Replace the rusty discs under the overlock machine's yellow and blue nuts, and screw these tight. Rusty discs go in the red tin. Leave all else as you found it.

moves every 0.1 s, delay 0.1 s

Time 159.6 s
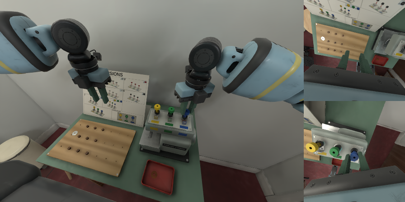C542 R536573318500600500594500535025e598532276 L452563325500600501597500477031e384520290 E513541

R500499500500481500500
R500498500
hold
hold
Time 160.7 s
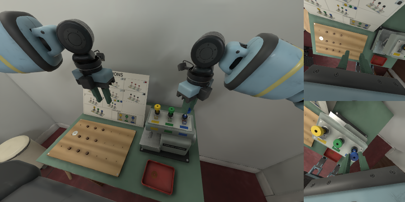C542 R537569318500600500581500558025e599531276 L457563324500600501597500477031e387519292 E513541

R538494482e533498478 L549500496e538487519
R543496479e537499473 L551500496
R544497478e536503471 L551499495
R544498479e535504468 L550500495
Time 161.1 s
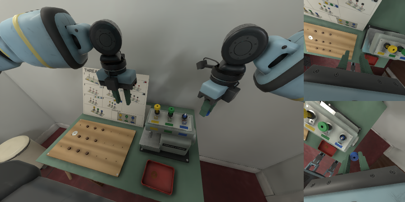C542 R552566310500600500581500558025e612530266 L477563323500600500597500477031e403514301 E513541

R543498479e532504467 L551500496
R543498479e529504466 L551500496
R542498479e526504466 L550501496
R538497481e522502467 L551500496
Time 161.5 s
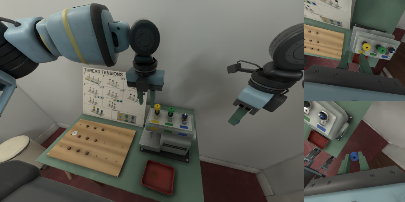C542 R571565301500600500581500558025e627532252 L500563321500600500597500477031e424511307 E513541

R529499486 L550500495
R520499491 L551499496
R510500495 L549503496
L546504497
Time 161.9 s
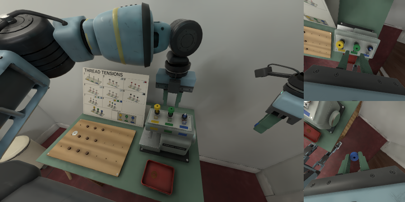C542 R585564294500600500581500558025e634533241 L522563319500600500597500477031e446511307 E513541

L529513498e529504495
L511523499e510507500
R499500500501500500500 L501525500
L499523501
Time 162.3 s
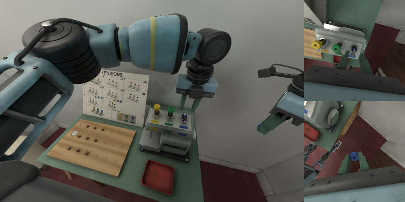C542 R585564294500600500581500558025e634533240 L536569318500600500597500477031e459514306 E513541

L499519501
L500517500
L500510500
hold
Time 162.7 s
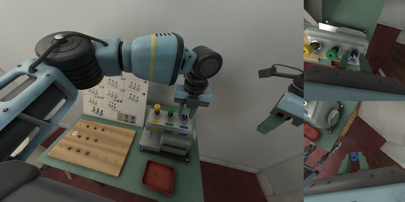C542 R585564294500600500581500558025e635533240 L536578318500600500597500477031e459519307 E513541

hold
hold
hold
L499500500500500500487
hold
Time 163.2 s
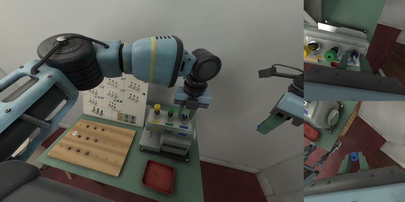C542 R585564294500600500581500558025e635533240 L536578318501600500597500477031e459519308 E513541

hold
hold
L500499500501500504500
L498498501503500510500
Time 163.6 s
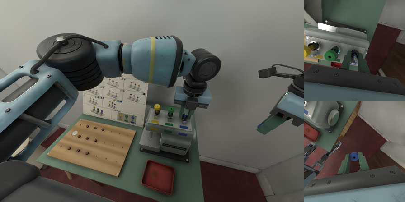C542 R585564294500600500581500558025e635533240 L535578318500600500597500477021e459519308 E513541

L498498501503500510500
L498497501
L498496501500500502500
L498495501
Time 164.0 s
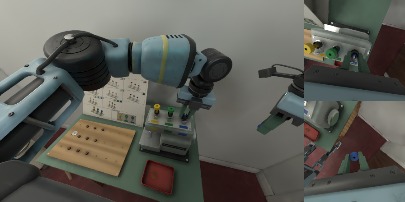C542 R585564294500600500581500558025e634533240 L535578318490599503597511477021e464518305 E513541

L498492501500500498500
L499488501499500493500
L500486501498499492500
L500486500499499494500
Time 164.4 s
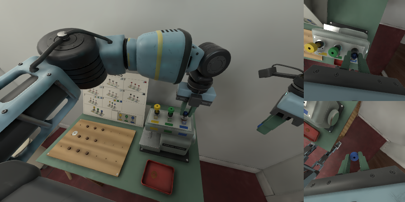C542 R585564294500600501581500558025e635533240 L535574318496600502597504477021e462517306 E513541

L500489500500500496500
L501494500
Le500495498
hold
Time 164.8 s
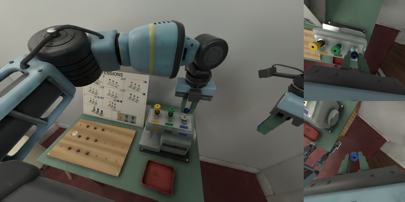C542 R585564294500600500581500558025e635533240 L536570318501600501597500477021e459516307 E513541

hold
hold
L496492500
L489484499
